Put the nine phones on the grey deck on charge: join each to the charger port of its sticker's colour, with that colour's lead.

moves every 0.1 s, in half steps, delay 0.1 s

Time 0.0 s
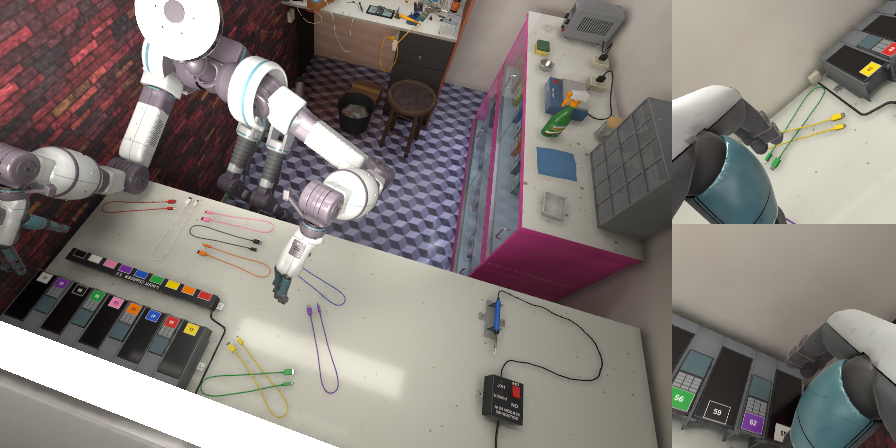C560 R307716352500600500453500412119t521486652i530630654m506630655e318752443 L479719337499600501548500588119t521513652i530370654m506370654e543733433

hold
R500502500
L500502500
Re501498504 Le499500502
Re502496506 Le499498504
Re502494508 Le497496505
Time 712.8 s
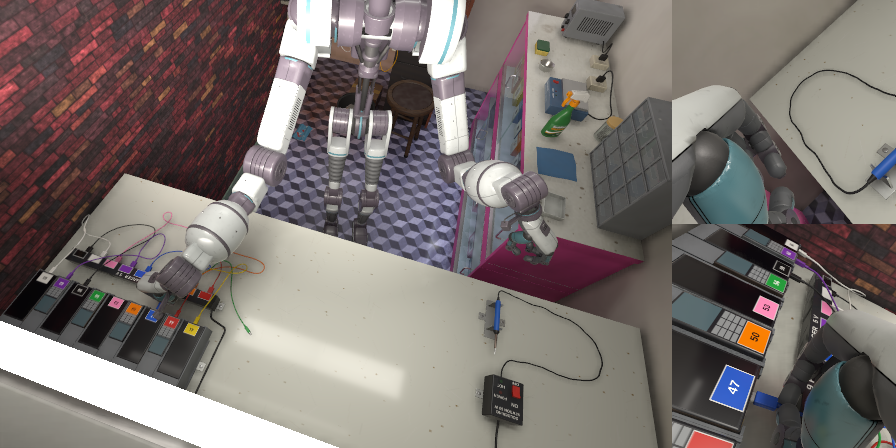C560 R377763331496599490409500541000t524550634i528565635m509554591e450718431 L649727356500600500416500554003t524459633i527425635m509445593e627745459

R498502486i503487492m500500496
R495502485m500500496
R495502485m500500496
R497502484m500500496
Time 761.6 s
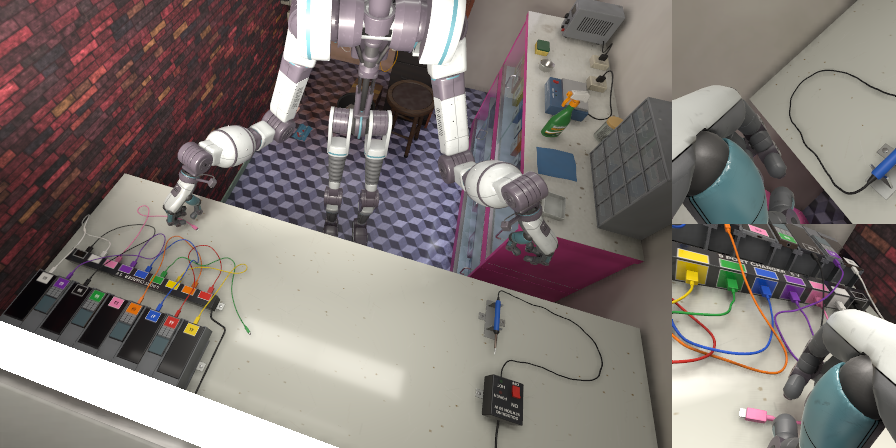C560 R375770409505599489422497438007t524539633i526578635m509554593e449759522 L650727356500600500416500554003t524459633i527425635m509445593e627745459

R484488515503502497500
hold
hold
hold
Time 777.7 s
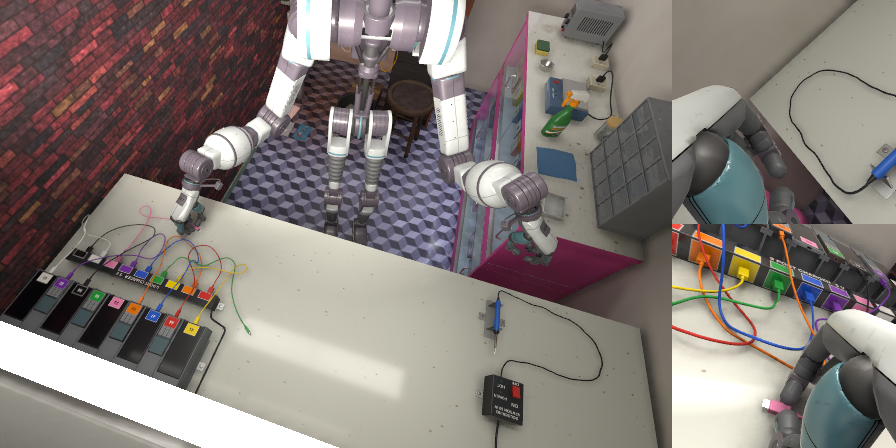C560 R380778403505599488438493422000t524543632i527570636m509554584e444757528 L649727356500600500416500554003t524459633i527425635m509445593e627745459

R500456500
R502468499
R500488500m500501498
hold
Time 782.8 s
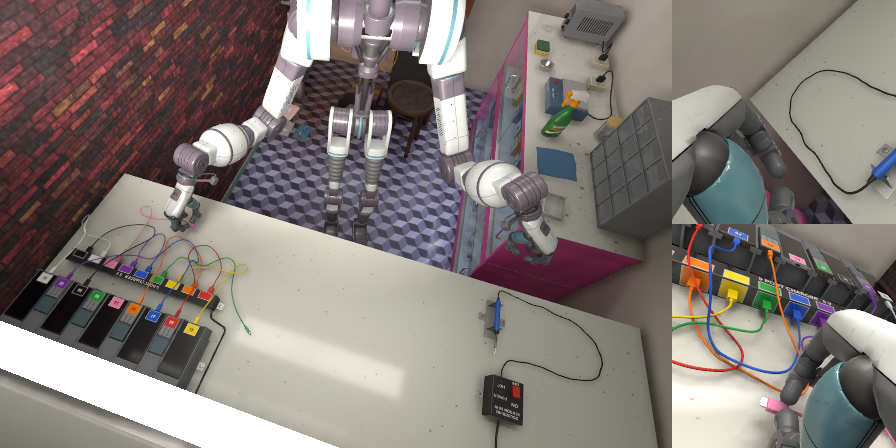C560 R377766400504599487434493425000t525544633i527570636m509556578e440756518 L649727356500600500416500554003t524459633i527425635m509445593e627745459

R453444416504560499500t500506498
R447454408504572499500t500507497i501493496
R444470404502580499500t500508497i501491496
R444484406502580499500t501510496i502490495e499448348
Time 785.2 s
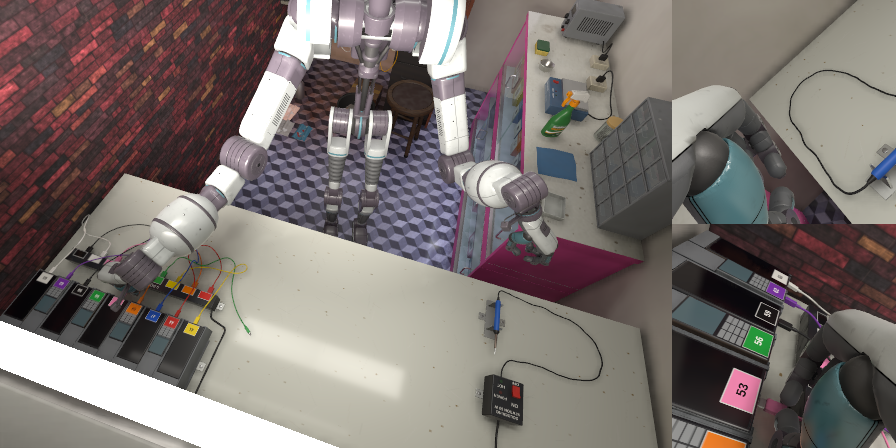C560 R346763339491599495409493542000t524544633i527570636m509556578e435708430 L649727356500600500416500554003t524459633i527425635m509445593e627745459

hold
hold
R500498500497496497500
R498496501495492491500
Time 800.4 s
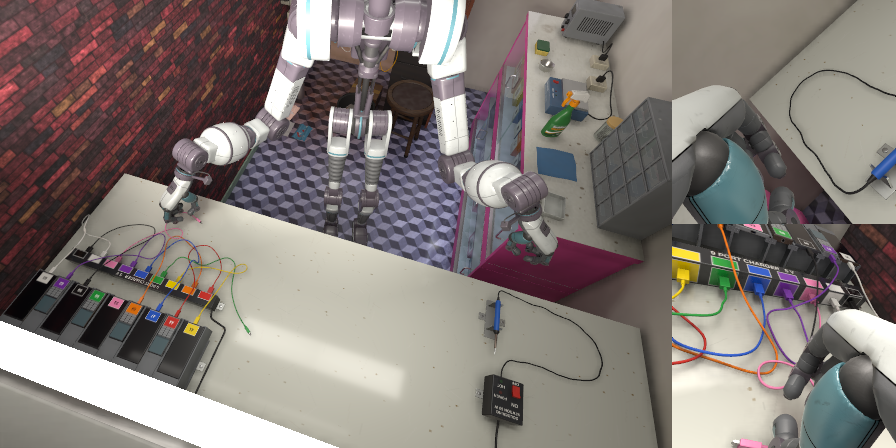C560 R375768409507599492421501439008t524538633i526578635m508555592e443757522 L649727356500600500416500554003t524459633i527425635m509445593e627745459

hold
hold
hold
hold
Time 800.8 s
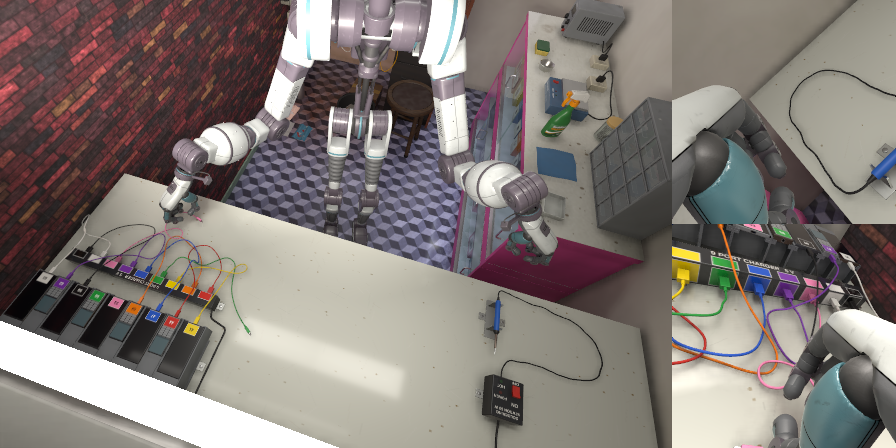C560 R375768409507599492421501439008t524538633i526578635m508555592e443757522 L649727356500600500416500554003t524459633i527425635m509445593e627745459

hold
hold
hold
hold
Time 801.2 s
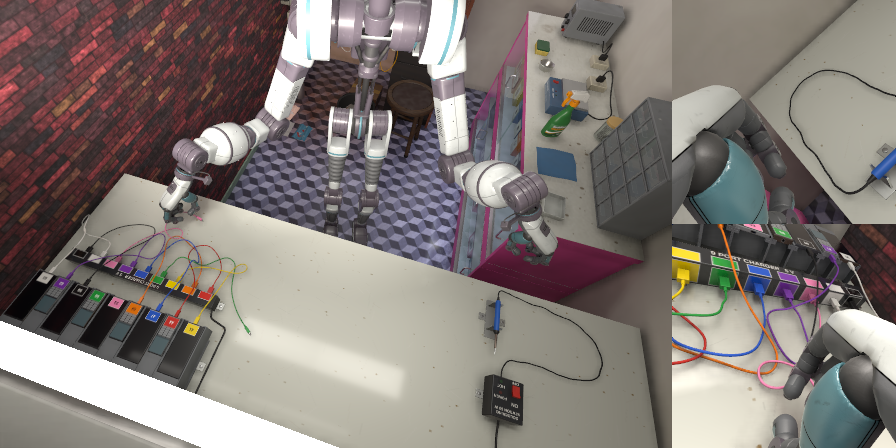C560 R375768409507599492421501439008t524538633i526578635m508555592e443757522 L649727356500600500416500554003t524459633i527425635m509445593e627745459

hold
hold
hold
hold
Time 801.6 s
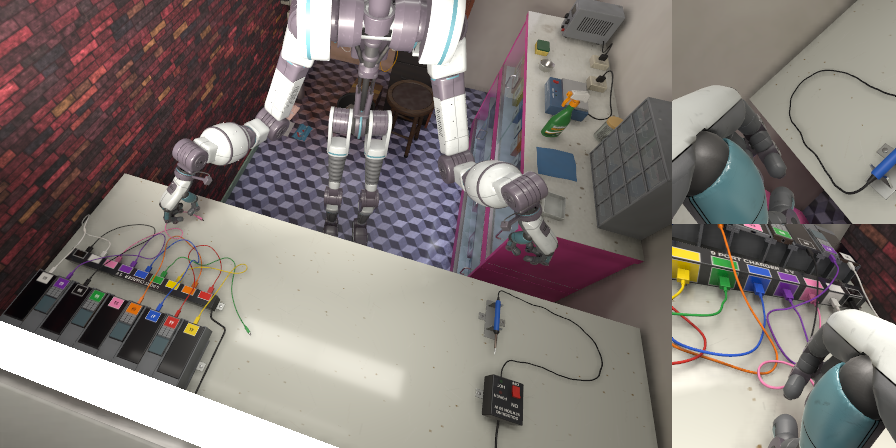C560 R375768409507599492421501439008t524538633i526578635m508555592e443757522 L649727356500600500416500554003t524459633i527425635m509445593e627745459

hold
hold
hold
hold
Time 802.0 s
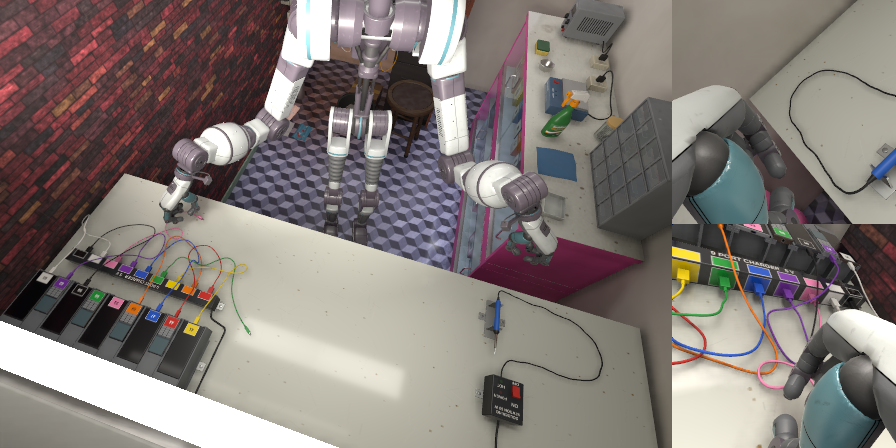C560 R375768409507599492421501439008t524538633i526578635m508555592e443757522 L649727356500600500416500554003t524459633i527425635m509445593e627745459

hold
hold
hold
hold
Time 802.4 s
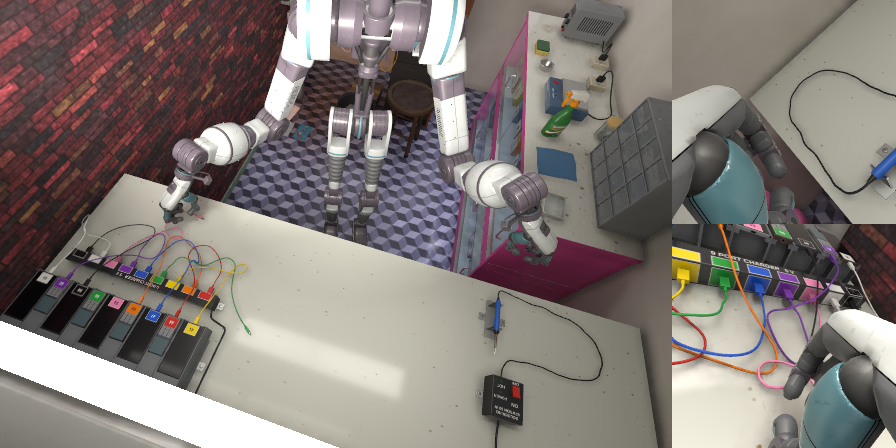C560 R375768409507599492421501439008t524538633i526578635m508555592e443757522 L649727356500600500416500554003t524459633i527425635m509445593e627745459

hold
hold
hold
hold
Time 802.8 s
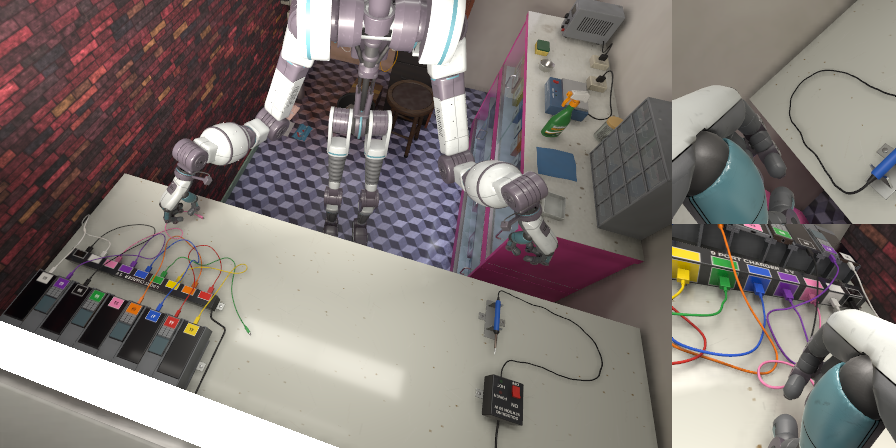C560 R375768409507599492421501439008t524538633i526578635m508555592e443757522 L649727356500600500416500554003t524459633i527425635m509445593e627745459

hold
hold
hold
hold
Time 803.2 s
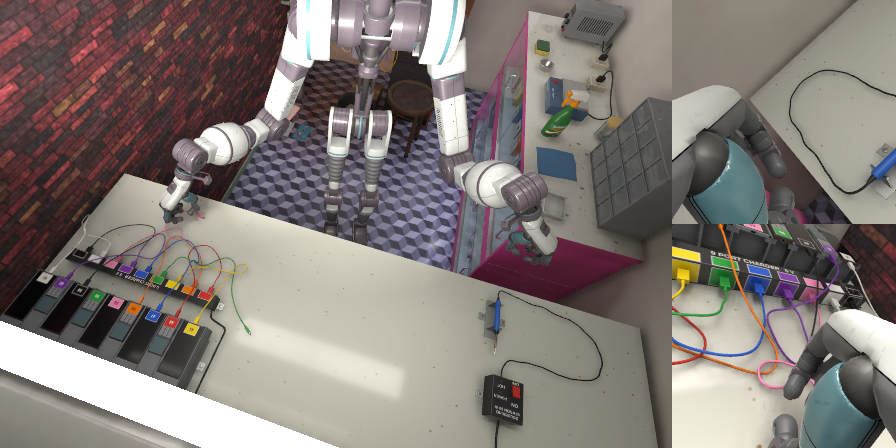C560 R375768409507599492421501439008t524538633i526578635m508555592e443757522 L649727356500600500416500554003t524459633i527425635m509445593e627745459

R514504512498486501500
R526508523495470504500
R530514529493460504500
R529518527491456505500
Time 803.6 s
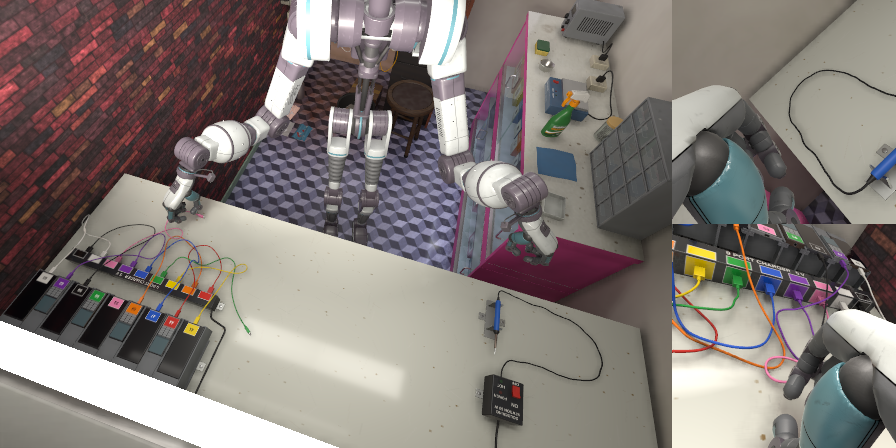C560 R377769412506599492428499431008t524538633i526578635m508555592e443757528 L649728356500600500416500554003t524459633i527425635m509445593e627745459

R521528521492466502500
R510534514496482501500
R504532505498492501500
R502524501
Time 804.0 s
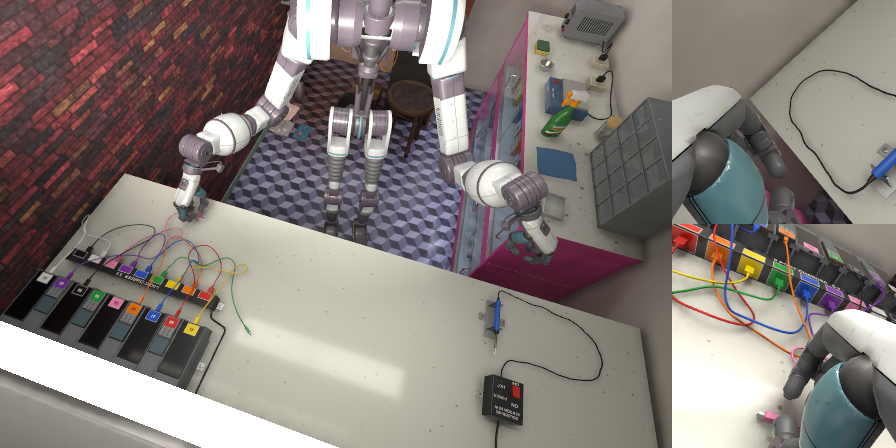C560 R382774416506599489446493416008t524538633i526578635m508555592e442755541 L649727356500600500416500554003t524459633i527425635m509445593e627745459

R504512505
R505504509
R505500511
R505500511
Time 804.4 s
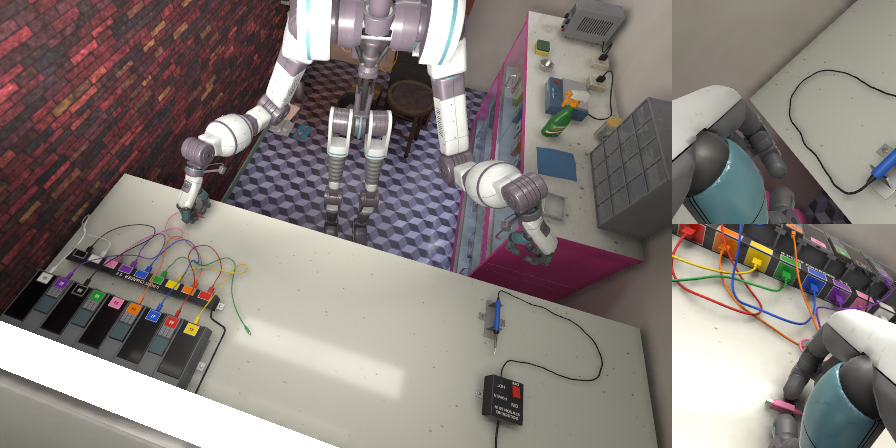C560 R382778417506599488447493415008t524538633i526578635m508555592e443755543 L649727356500600500416500554003t524459633i527425635m509445593e627745459

R505500509
R504500507
hold
hold
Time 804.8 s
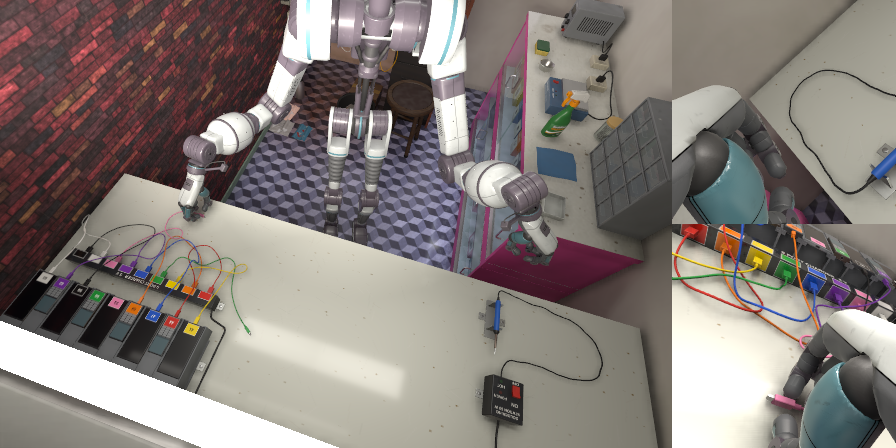C560 R384777419506599488447493415008t524538633i526578635m508555592e444755545 L649727356500600500416500554003t524459633i527425635m509445593e627745459

R497502497
R496500493
hold
R499500498
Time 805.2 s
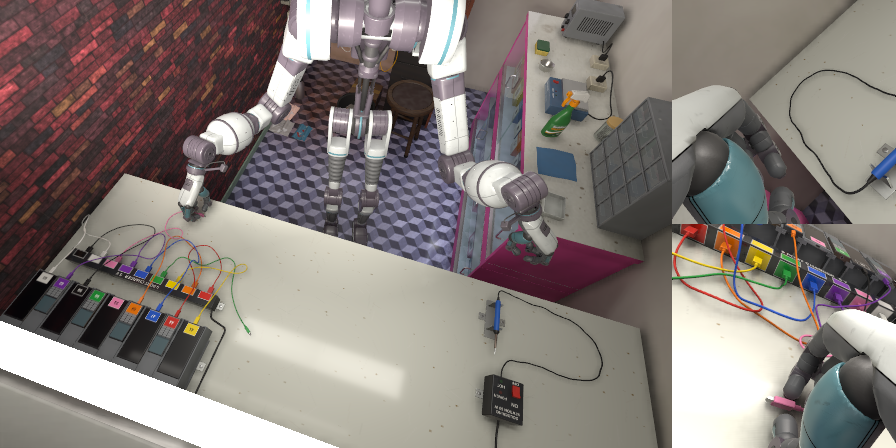C560 R383777419506599488447493415008t524538633i526578635m508555592e444755544 L649727356500600500416500554003t524459633i527425635m509445593e627745459

hold
hold
R489500499507490496500
R481500500515484493500t500501500i500498500
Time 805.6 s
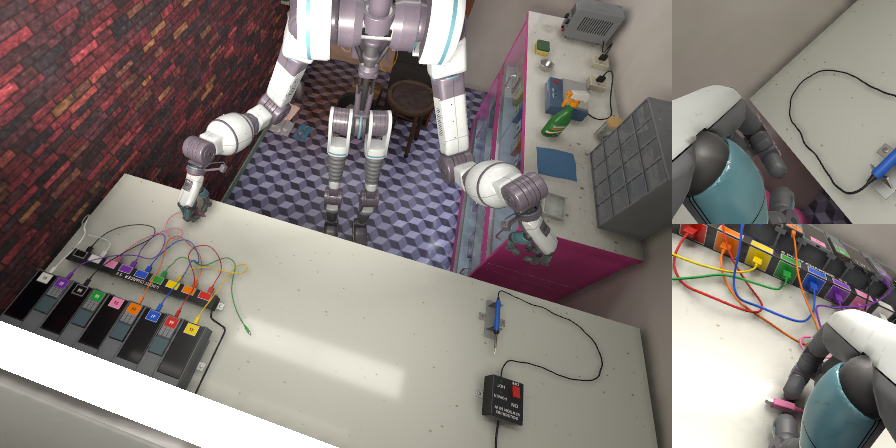C560 R383778418507599490449495414008t524538633i526578635m508555592e441754544 L650727356500600500416500554003t524459633i527425635m509445593e627745459

R477500501511488495500t500500499i500499500
R480504502t501504498i501496498m500499499
R489502504t500501500i500498500m500500501
R498500501i500499500m500500501
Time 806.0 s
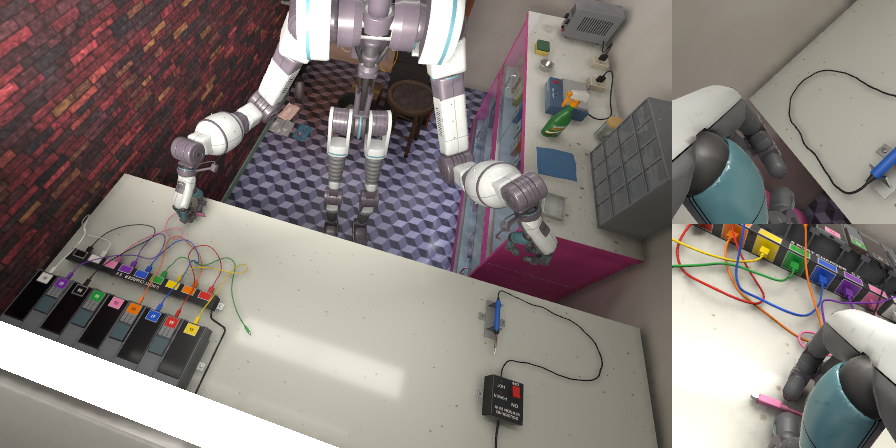C560 R379778419510599496454501411004t524540632i527576635m508554592e435751543 L649727356500600500416500554003t524459633i527425635m509445593e627745459

Rt500504499i501495498m500500498
Rt500500501i500499500m500500501
R498500501t500501500i500499500m500500501
Rt500504499i500497499m500500499
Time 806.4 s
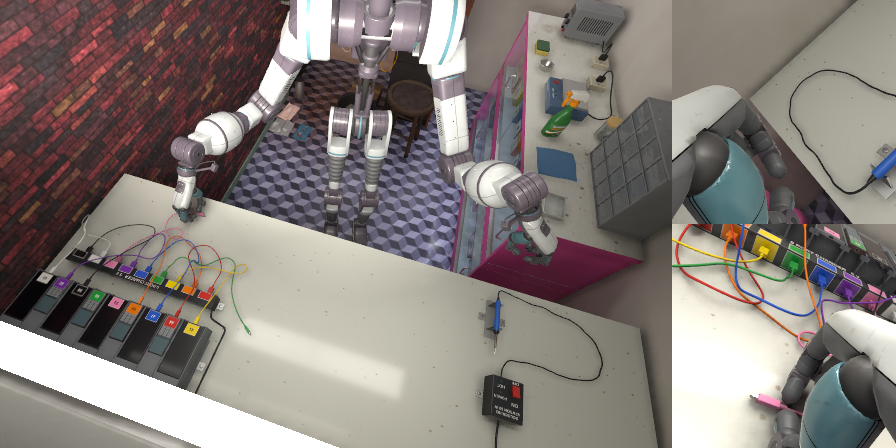C560 R379778419510599496454500411002t524542633i527573635m509554593e434751543 L649727356500600500416500554003t524459633i527425635m509445593e627745459

Rt500502501i500498501m500500501
Rt500504501i500497501m500500501
Rt500503501i500497501m500500501
Rt500504500i501495500
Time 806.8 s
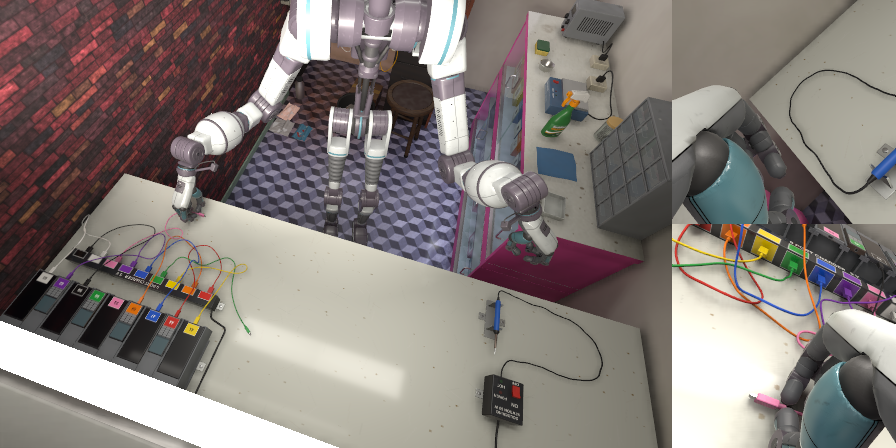C560 R379778419510599495454500411000t524545633i527571635m509554593e434751543 L649727356500600500416500554003t524459633i527425635m509445593e627745459

Rt500504500i501495500
Rt500504500i501495500
Rt499504500i500495499
Rt499505499i500495498
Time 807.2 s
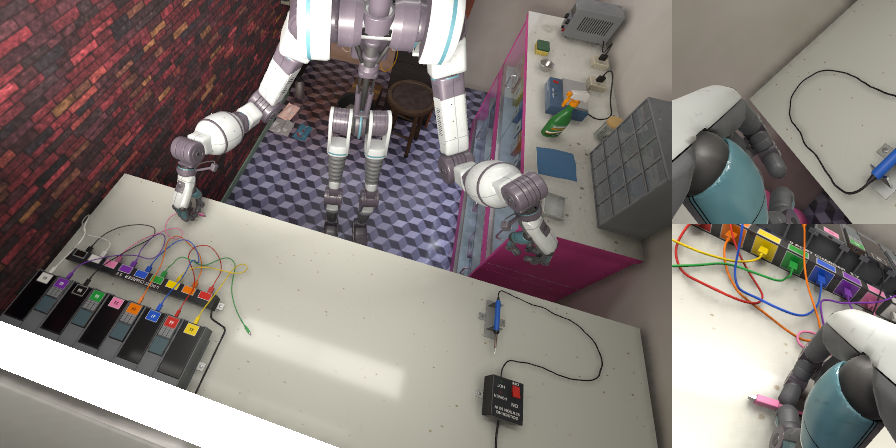C560 R379778419510599495454500411000t525548634i528566636m509554593e434751543 L649727356500600500416500554003t524459633i527425635m509445593e627745459

Rt500503498i501497498
Rt501508495i502492495m500500497
Rt502513492i503487492m500499496
Rt502514492i503486491m500500496
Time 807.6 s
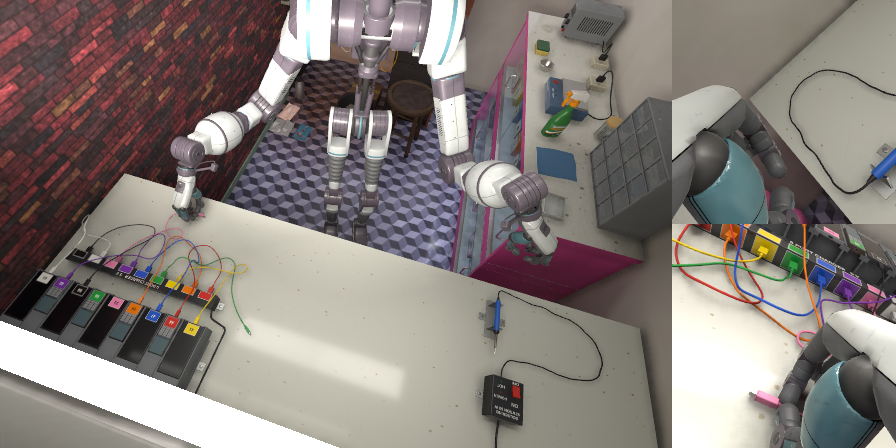C560 R379778419510599496454500411000t524550633i528565635m509554590e434751543 L649727356500600500416500554003t524459633i527425635m509445593e627745459

Rt501510495i502490495m500500496
R501502502t501507497i501493496m500500496
R501504504m500500496
R504504505i501492495m500500496
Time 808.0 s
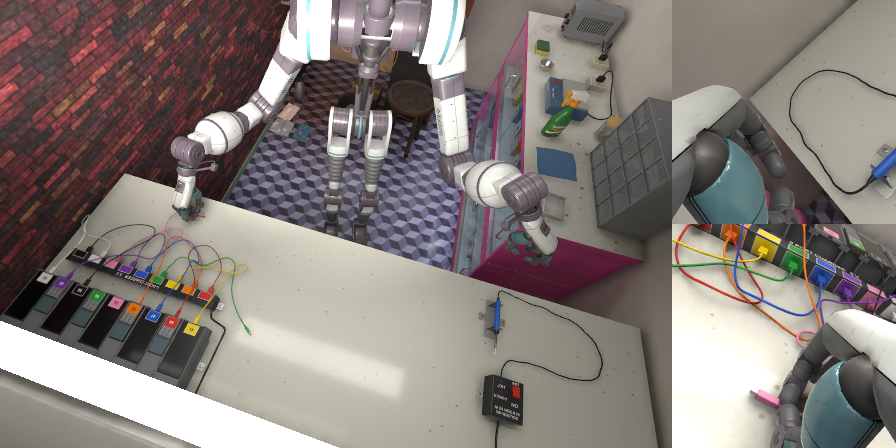C560 R379778419510599495454500411000t524549634i528565636m509554586e434751543 L649727356500600500416500554003t524459633i527425635m509445593e627745459

R502506506t502509495i502491494m500500496
R502506508t502510495i502489494m500500496
Rt502512494i502488493
R501500504t502513493i503487492m500501498
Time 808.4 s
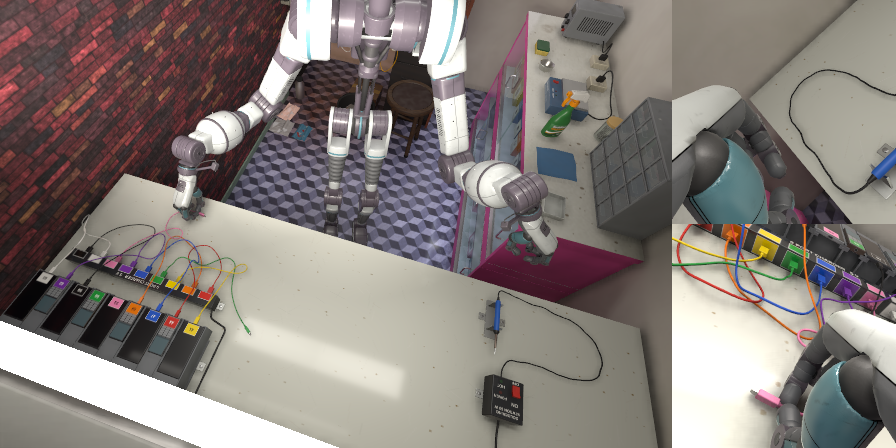C560 R379778420509599495454500411000t524549633i528566636m509554581e435751544 L650727356500600500416500554003t524459633i527425635m509445593e627745459

R501494502t501514492i501486491m500502498
R501486502t500513493i498488493
R500480500t501508496i501491495
R500472500t501507497i501493496
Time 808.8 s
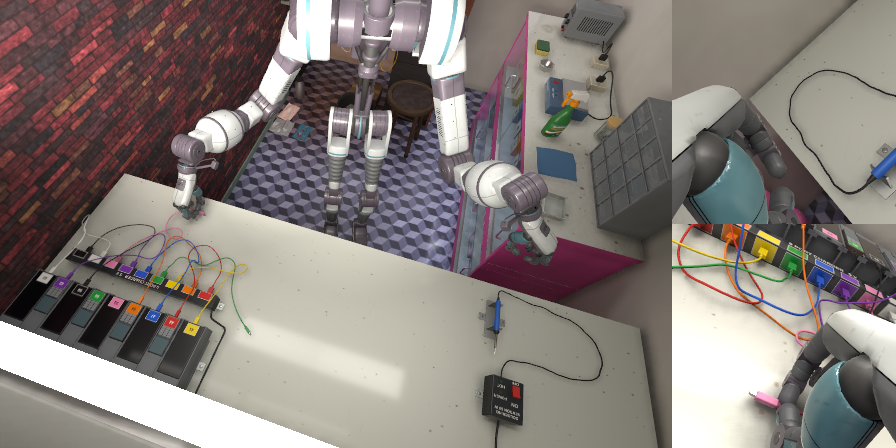C560 R379776421510599495454500411000t524549634i528565636m509556579e435751544 L649727356500600500416500554003t524459633i527425635m509445593e627745459

R500466500t501507496
R500476500
Ri501492495
Rt501508496
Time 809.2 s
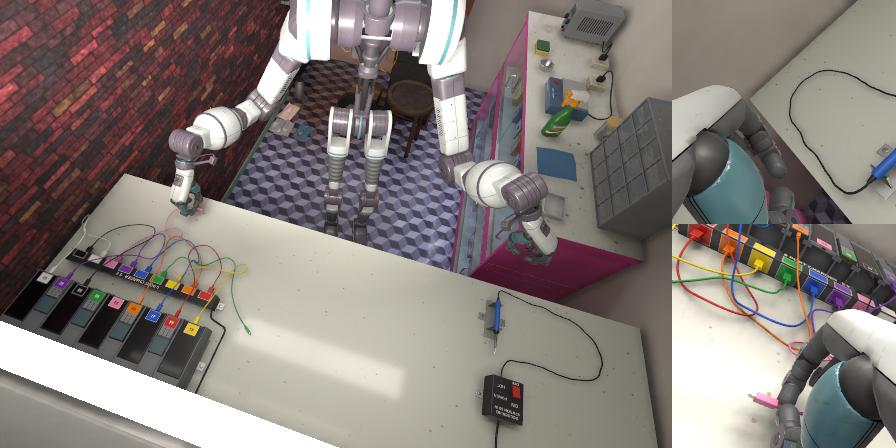C560 R379771421510599495454500411000t524549634i529565636m509556579e432750544 L649727356500600500416500554003t524459633i527425635m509445593e627745459

hold
Ri500491494
Rt501509495
R496494495
